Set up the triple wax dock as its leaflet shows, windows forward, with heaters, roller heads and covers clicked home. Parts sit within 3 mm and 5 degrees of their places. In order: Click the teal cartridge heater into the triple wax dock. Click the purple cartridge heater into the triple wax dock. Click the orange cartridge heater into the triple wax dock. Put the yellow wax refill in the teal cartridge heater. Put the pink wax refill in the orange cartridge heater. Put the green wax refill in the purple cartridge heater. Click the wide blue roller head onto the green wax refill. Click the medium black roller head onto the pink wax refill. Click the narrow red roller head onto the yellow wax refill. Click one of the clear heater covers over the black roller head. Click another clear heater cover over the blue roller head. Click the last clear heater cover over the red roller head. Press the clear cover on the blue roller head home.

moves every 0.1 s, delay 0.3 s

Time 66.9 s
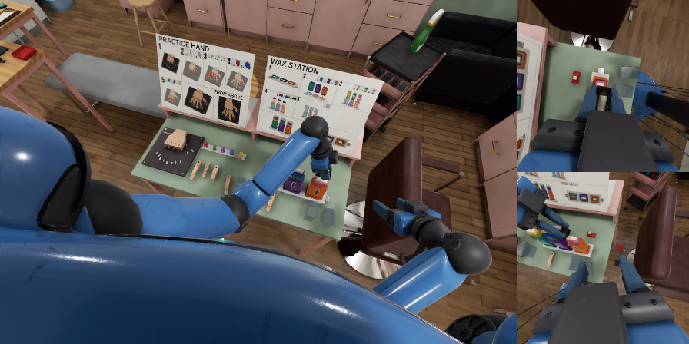C563 R592653301495575567600500508059e543651218 L561677335538591487469500405025e482643289

L500500500
hold
hold
L501504500
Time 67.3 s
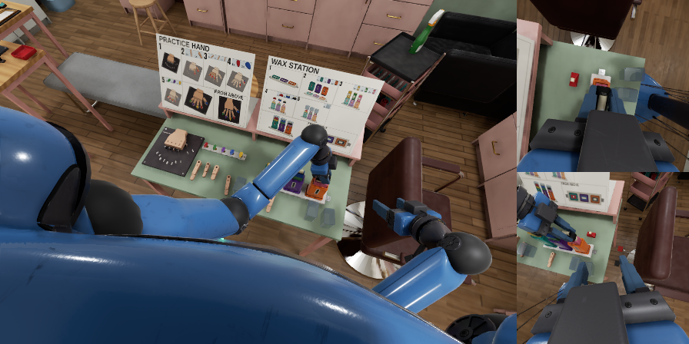C563 R593653301495574567600500508059e543651218 L562683335539591488469500405025e482643288

L501507501500499500500
L500508501
L500507500
L500508500
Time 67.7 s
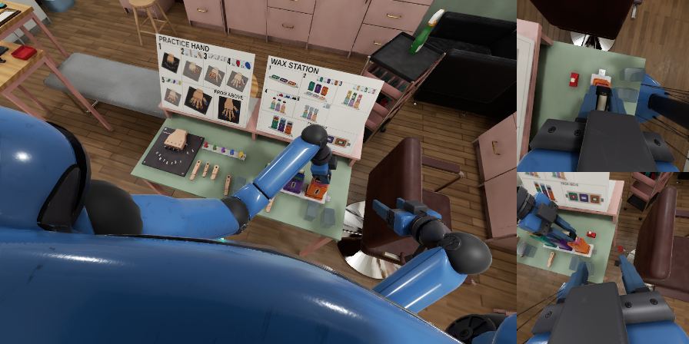C563 R592653301495574567600500508059e543651218 L563684335539591488469500405025e482643288

L500510499
L499512499
L499513499
L500511500
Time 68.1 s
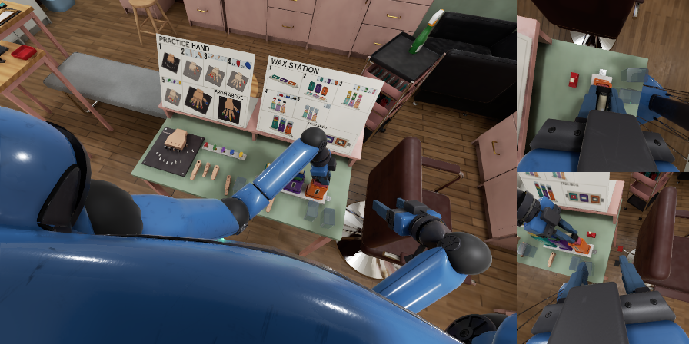C563 R593653301495574567600500508059e543651218 L563687336539591488470501405025e482643288

hold
L500506499
L500502499
L500501500
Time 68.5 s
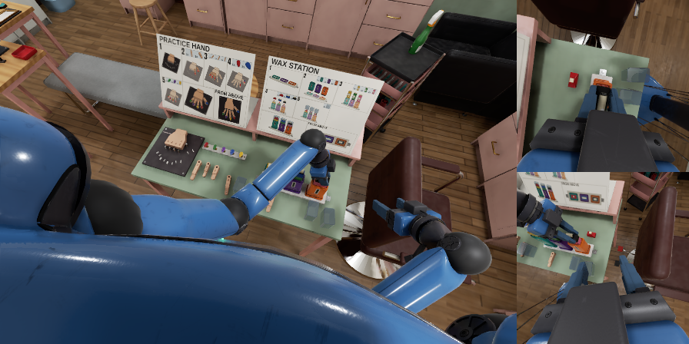C563 R593653301495574567600499508059e544651219 L563689336540591488470501405025e482643289

hold
hold
hold
R497507513 L500501499500500500515
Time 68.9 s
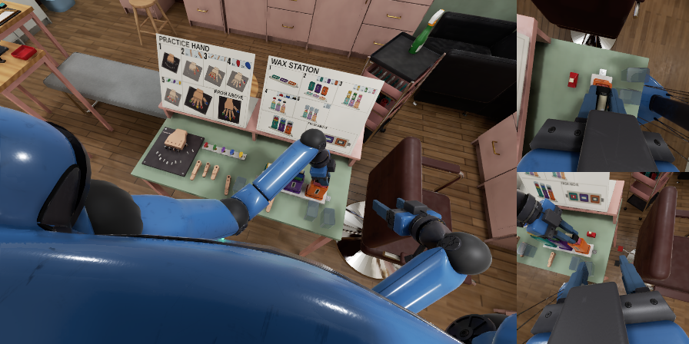C563 R592653301495574567600500508059e543651218 L563688335539591488470500405025e482643288

R494516528499497500492 L499499500
R490524538498487500500 L494485501500499500500
R488528543497479500500 L488469503500497499500
R487530542496475499500 L476460505499492498500
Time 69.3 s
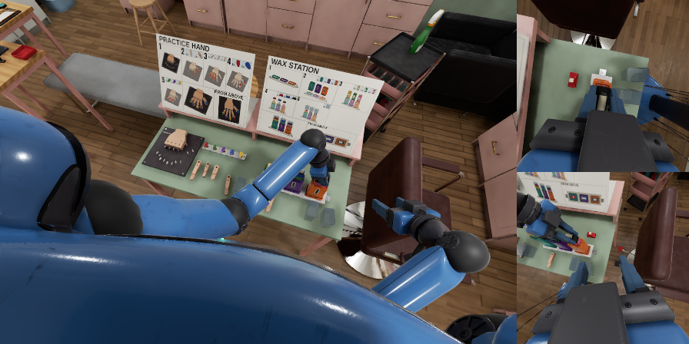C563 R592655304495575567600500508059e544651218 L563688335539591488470501405025e482643288

R486530539495474498500 L465456505499488497500
R486530537496474498500 L456460504499485496500
R486530536496474497500 L450466503499483496500
R487532535496474497500 L445472504499481495500
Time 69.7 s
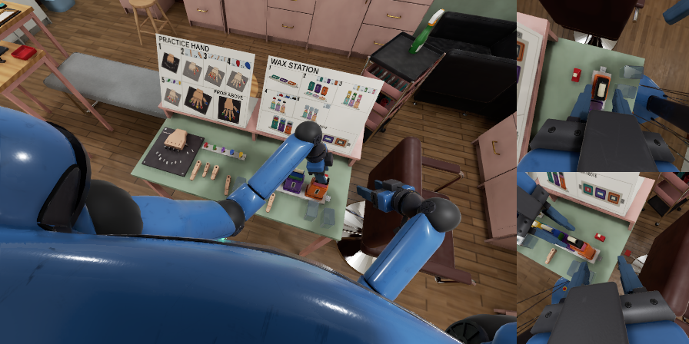C563 R587667321478578559594500535051e555652228 L556677336542590491476501403040e478645287

R488535534497474497500 L443478504499481495500
R488538534497474496500 L442483504500480495500
R487540533498475496500 L441486504500480495500
R487541529499478496500 L442489503501481495500
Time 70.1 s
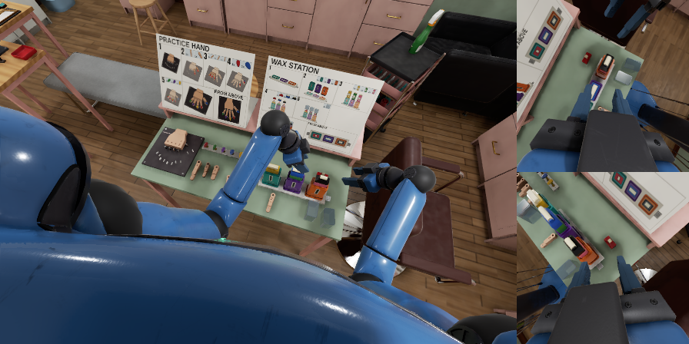C563 R581681337461582541573500569051e565650246 L535661338549587502502501400040e466649280

R488542525499483496500 L443492503501481496500
R490538518499490498500 L442494504502480496500
R493531510500496499500 L439496504503478496500
R496519504 L438498503503477496500
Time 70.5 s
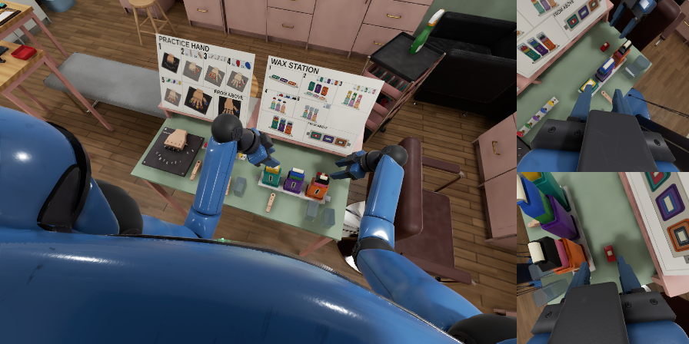C563 R575699351453586522543500590051e571643265 L509655340553583518532500405040e455652268

L439499503503478496500
L448500503504481496500
L461501503503484498500
L478502502502490499500
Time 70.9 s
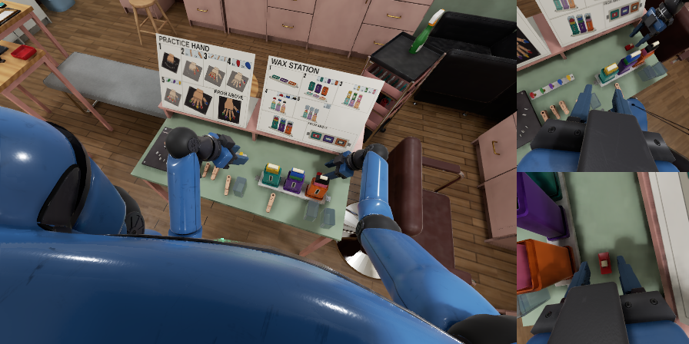C563 R572713357453587516534501594051e573637276 L483653341550578537560500420040e453652253

L492501501
hold
hold
R497511501
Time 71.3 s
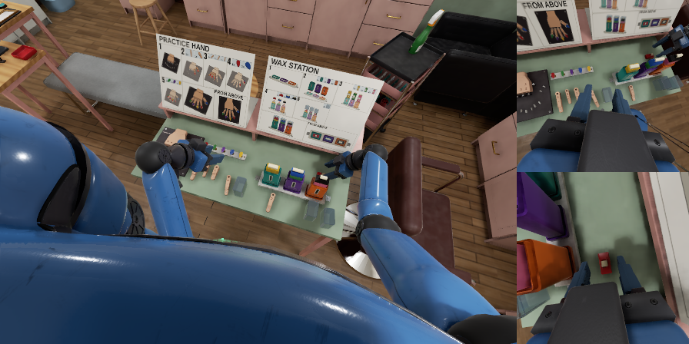C563 R572713357453587517534500594051e573637276 L465653342543574551577500436040e457651246

R494523502
R493526503
R494523503500500500460
R497513502500500499460
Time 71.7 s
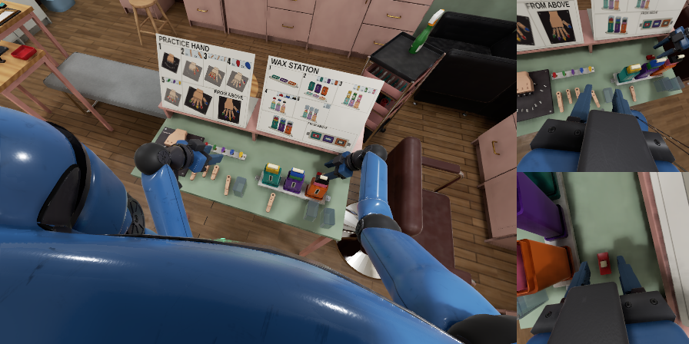C563 R571715357453587517534500594051e573636277 L465653342543574552577500436040e457651246

R500504500500500499460
R500500499
hold
hold
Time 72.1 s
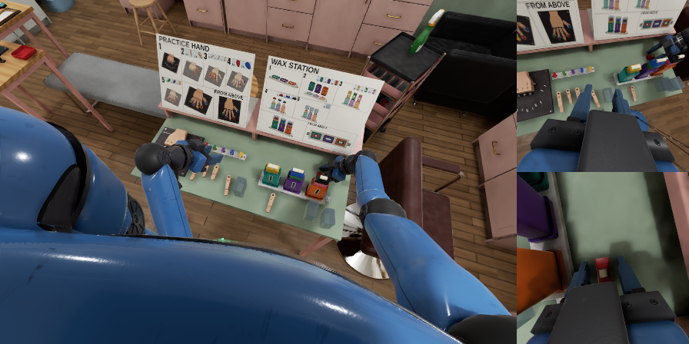C563 R569724358453587516534500594051e574631284 L465653342543574552577500436040e457651245

R500500500500500500461
hold
R500498500
R499486500 L500500500
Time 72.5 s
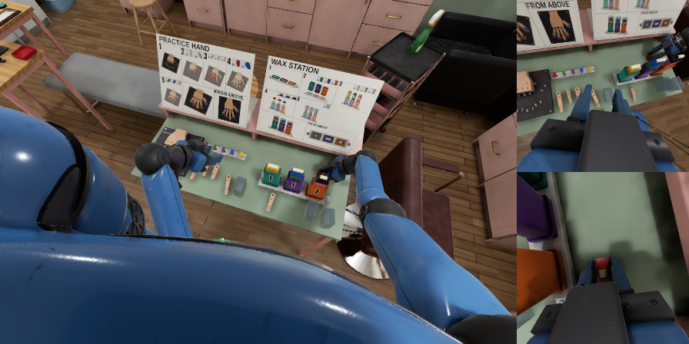C563 R569724358454587516534500594025e574631284 L465653342543574552577500436040e457651246

R498471500
R494459498
R490451498
R483448498500499501500
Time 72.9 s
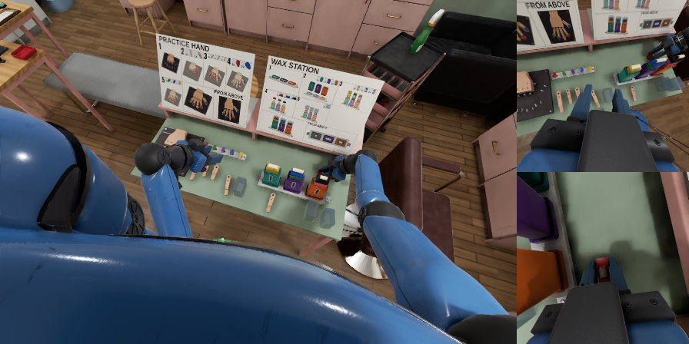C563 R568722358454587516534500594025e573633281 L465653342543574552577500436040e457651245

R476448498
R469451497
R462455496
R455461495500499501500
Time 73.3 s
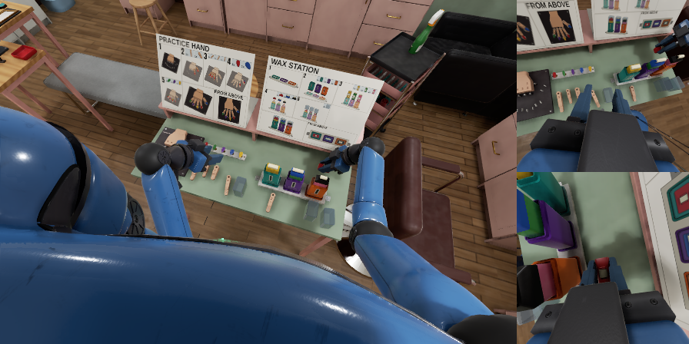C563 R564701358454587517534499594025e568640272 L465653342543574552577500436040e457651246

R449468494500498501500
R445477494
R443486494
R443498494499499501500
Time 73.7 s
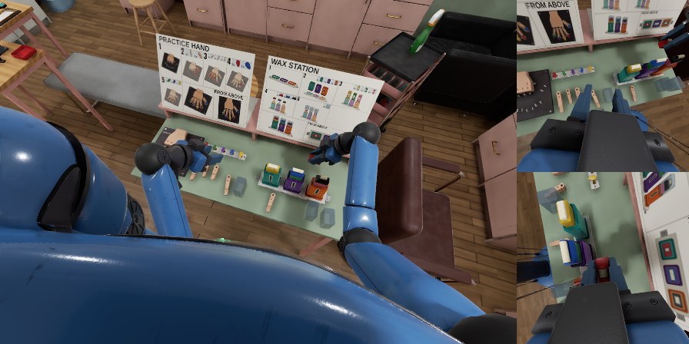C563 R548681356454587517533499594025e562643268 L465653342543574552577500436040e457651245

R446510494
R460518495500499500500 L500500500
R478522497501499500500
R491517499
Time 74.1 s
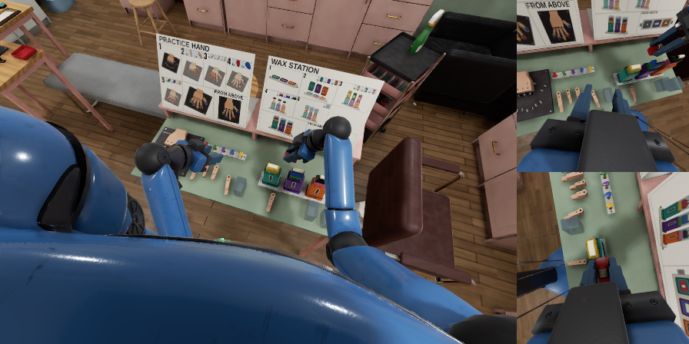C563 R523675353453587515532500595025e554644267 L465653342543574552577500436040e457651246

hold
hold
hold
R500503499499500500500
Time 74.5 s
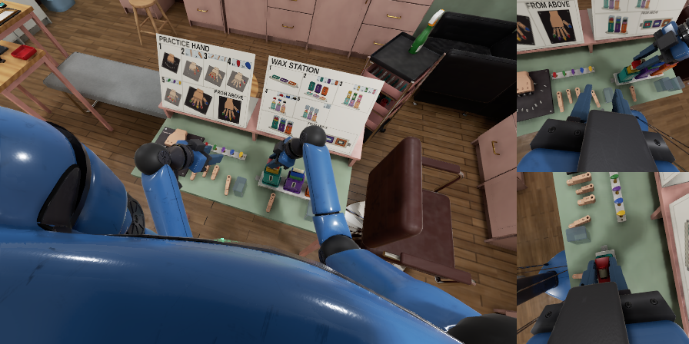C563 R511683351453587515530500595025e550645264 L465653342543574552577500436040e457651245

R500506499
R500507500499500500500
R500507500
R500508500
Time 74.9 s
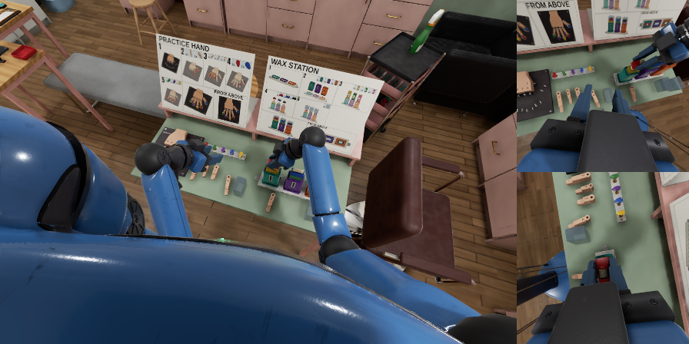C563 R511684351453587515530500595025e550645264 L465653342543574552577500436040e457651245

R500510499
R500512499
R500513499
R500511500
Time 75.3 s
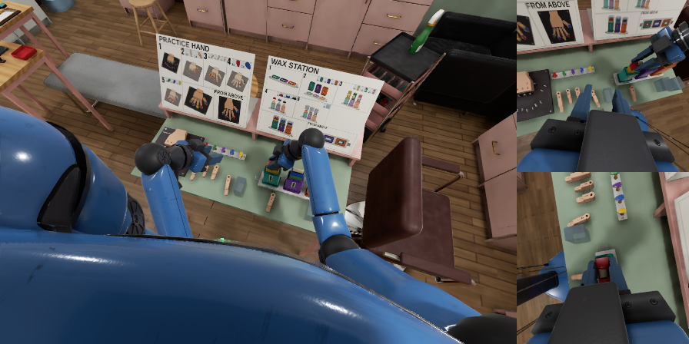C563 R511687352453587514530501595025e550645265 L465653342543574552577500436040e457651246

R500509499
R500505499
R500502499
R500501500
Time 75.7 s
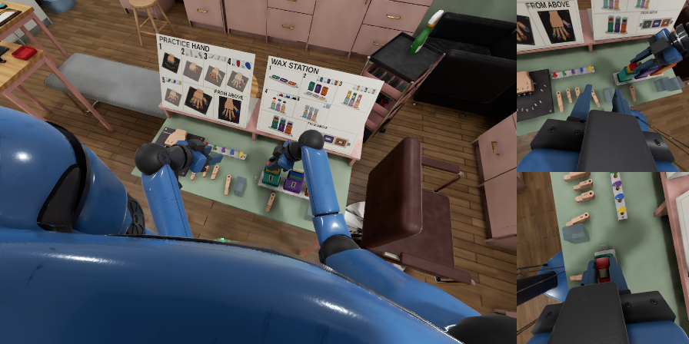C563 R511688352453587515530501595025e550645265 L465653342543574552577500436040e457651246

hold
hold
hold
R500501499500500500515
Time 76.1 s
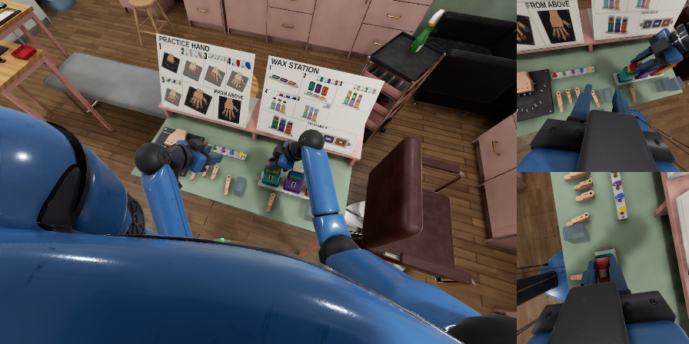C563 R511688351453587514530501595025e550645264 L465653342543574552577500436040e457651245

hold
hold
hold
hold
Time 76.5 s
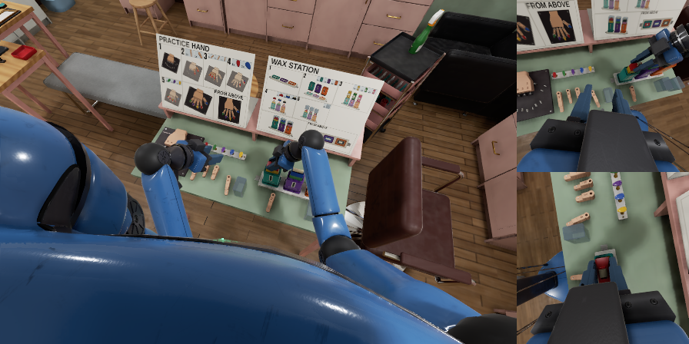C563 R511688351453587514530501595025e550645264 L465653342543574552577500436040e457651246

hold
R503491499
R508476497
R517465491500500501539
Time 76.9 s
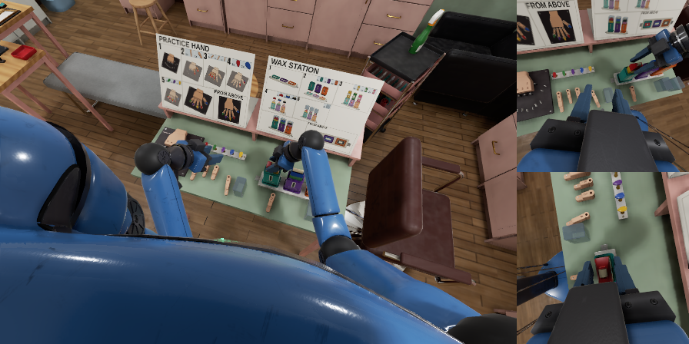C563 R511689351453587514530501595040e550645264 L465653342543574552577500436040e457651245

R526459485500499502500
R535462478501499503500
R541471471501499504500
R545485467501499504500
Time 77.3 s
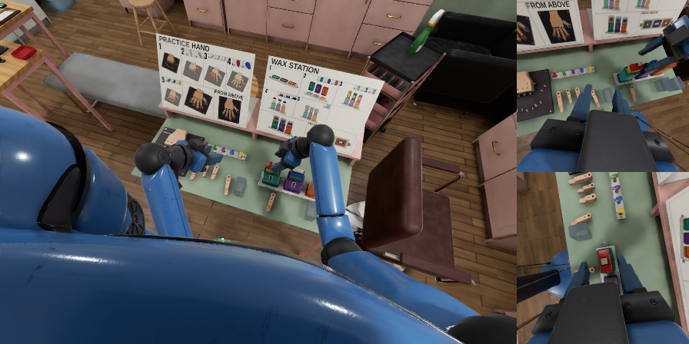C563 R517677348452587514530501595061e552645263 L465653342543574552577500436040e457651245

R546498464501499504500
R544511464501499504500
R541522464501499504500
R535532466501499504500
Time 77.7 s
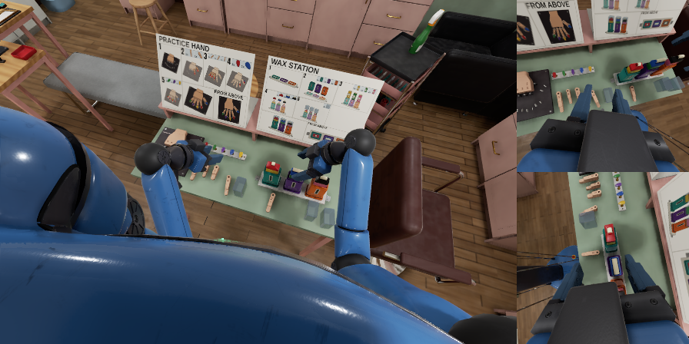C563 R536667336447583516529500596079e558648255 L465653342543574552577500436040e457651246

R530541470501499504500
R521548476501499504500
R511554483501500503500
R502551490
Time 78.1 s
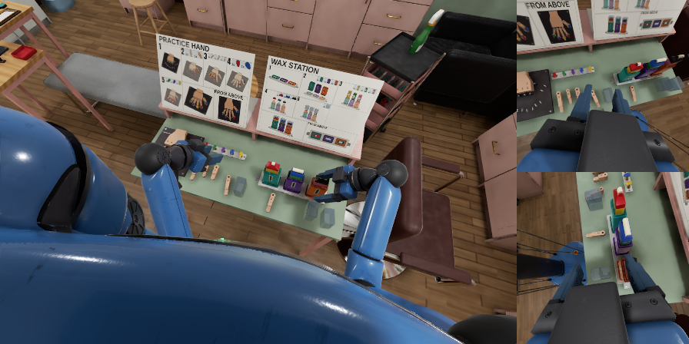C563 R553678321441579517528500596079e560652240 L465653342543574552577500436040e457651246

R496541495500500500500
R495526499
R497511500
hold
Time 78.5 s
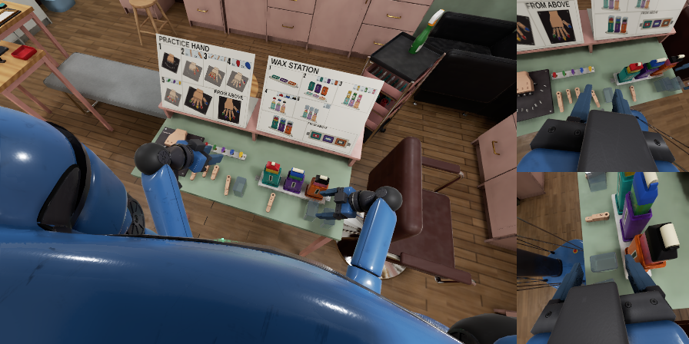C563 R556700314438576518528500596079e557652233 L465653342543574552577500436040e457651246

hold
hold
R496512501
R491524503
R490527503
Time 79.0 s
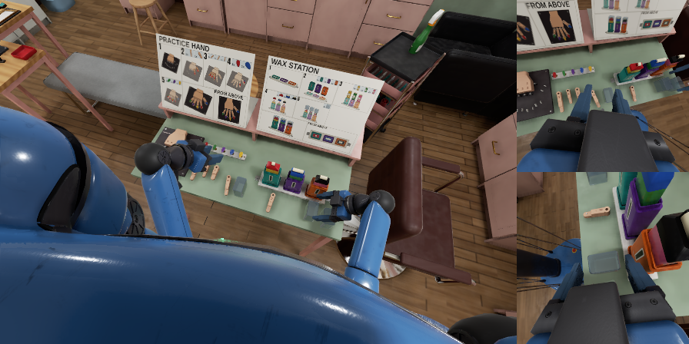C563 R556704314438577518528500596079e557652232 L465653342543574552577500436040e457651246

R492524503500500500460
R495514502500500499460
R498504500501500499460
hold
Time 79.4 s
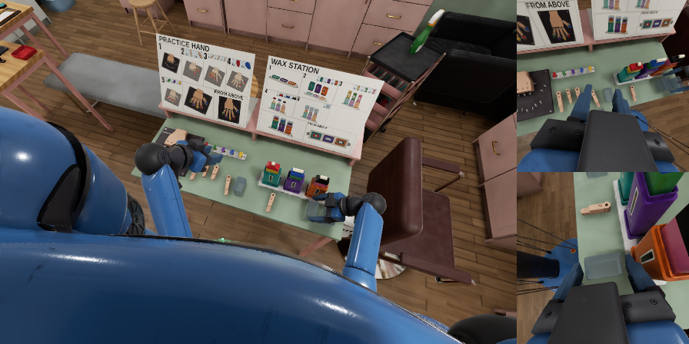C563 R552713315438576517527501596079e557652233 L465653342543574552577500436040e457651246

R500500499500500500460
R500500500500500500490
R500497501500500500490
R501484501500501500490
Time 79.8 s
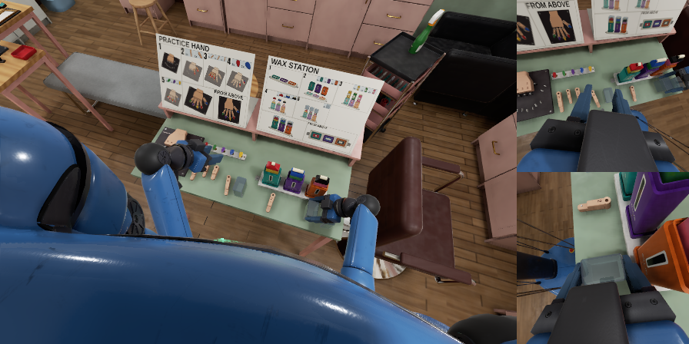C563 R551717315439577518527500596070e557652233 L465653342543574552577500436040e457651245

R501468501500502500500
R500453503500507501500
R500444505500513501500
R502441509500518500500
